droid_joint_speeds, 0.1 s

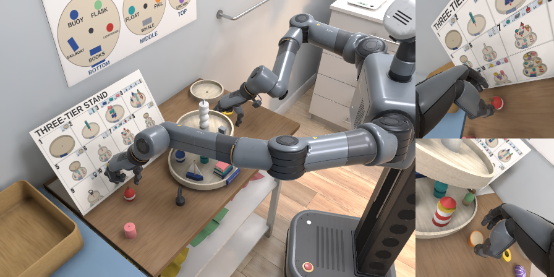R joints 76 56 -80 125 45 -78 92, 544 -40 72, 0 0 -100, 100 0 0, 49, tips 17 14 124, 26 79 125, 6 80 124, -13 40 67. L joints 85 52 -90 55 89 -45 26, 799 317 91, 0 0 -100, -100 0 0, 43, tips 17 -17 124, 26 -76 125, 6 -76 125, -13 -40 67. Torso joints 543. Base. Camera 393 1018 970, 16 -72 -68, -98 -21 0

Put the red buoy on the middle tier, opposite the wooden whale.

[0.00, -0.01, 0.00, -0.01, 0.00, 0.00, 0.00, 0.49, 0.000, 0.000, 0.000, 0.000, 0.000, 0.000, 0.000, 0.000, 0.000, 0.000, 0.000, 0.000, -0.17, -0.15, 0.01, -0.17, -0.05, 0.15, -0.02, 0.56, 0.000, 0.000, 0.000, 0.000, 0.000, 0.000, 0.000, 0.000, 0.000, 0.000, 0.000, 0.000, -0.001, 0.000, 0.000, 0.00]
